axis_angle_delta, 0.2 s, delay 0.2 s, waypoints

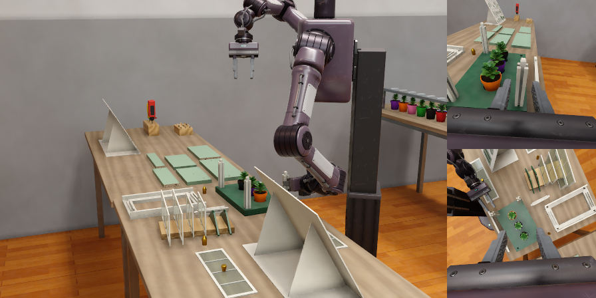R 346 -75 505, -6 30 -95, 98 19 0, 48. L 152 -10 116, 56 -78 -27, -81 -58 0, 34. Base. Camera -29 1832 732, 22 -94 -26, -97 -23 -1

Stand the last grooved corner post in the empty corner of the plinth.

right position: 1.1 2.0 -6.0; rotation: -0.27 -0.10 0.96 16.9; gripper: 4.6
left position: -0.5 0.8 5.7; rotation: -0.98 0.21 0.03 0.6
base: 0.0 0.0 0.0
